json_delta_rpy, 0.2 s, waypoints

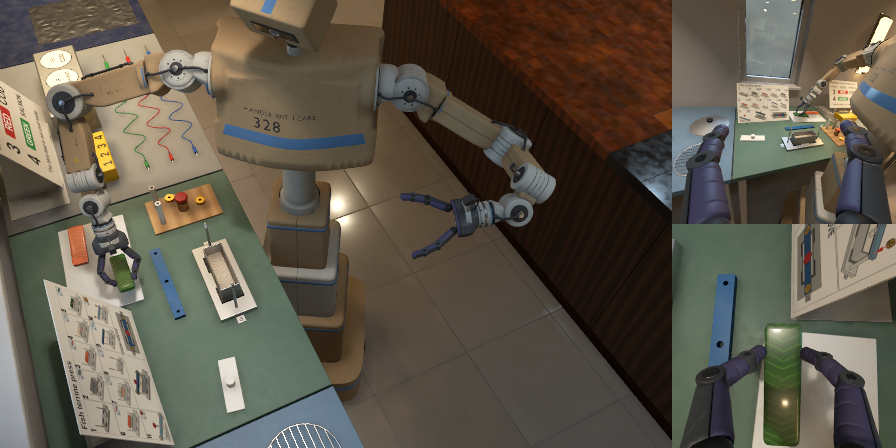R 317 -464 76, 42 23 -88, 49 -87 1, 38, tips 0 -28 146, 0 26 146. L 348 301 449, 17 -98 -14, -96 -20 19, 126, tips 0 75 146, 0 -74 147. Base. Camera 1225 161 1528, -62 -2 -78, -7 100 3

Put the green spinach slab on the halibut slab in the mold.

{"right": {"position": {"x": -7.7, "y": 48.6, "z": 25.9}, "rotation": {"roll": 0.7, "pitch": -2.1, "yaw": -0.5}, "grip": 0.18, "thumb": {"thumb_x": 0.0, "thumb_y": 18.0, "thumb_z": -6.0}, "index": {"index_x": 0.0, "index_y": -25.0, "index_z": -9.0}}, "left": {"position": {"x": -0.1, "y": 0.2, "z": -0.1}}, "base": {"forward": 0.0, "left": -0.1, "turn_left": 0.0}}
